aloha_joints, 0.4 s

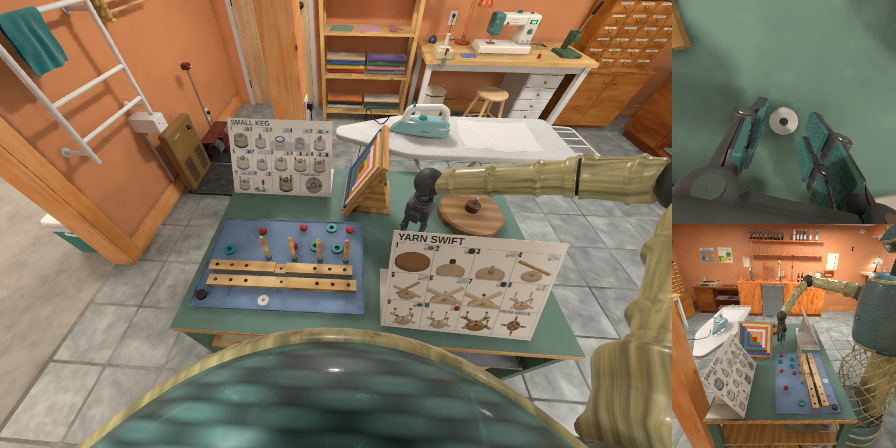R joints 98 45 55 102 89 61 -93, 722 -242 833, 0 -1 -100, -51 -86 1, 43. Torso joints 722. Base. Head 3 50. Camera 127 3 1566, 64 4 -77, 6 -100 0
[1.711, 0.779, 0.962, 1.788, 1.560, 1.058, -1.621, 0.38, 0.722, 0.000, 0.000, 0.000, 0.057, 0.875]

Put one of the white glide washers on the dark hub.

[1.694, 0.772, 0.954, 1.778, 1.546, 1.040, -1.617, 0.38, 0.722, 0.000, 0.000, 0.000, 0.058, 0.875]
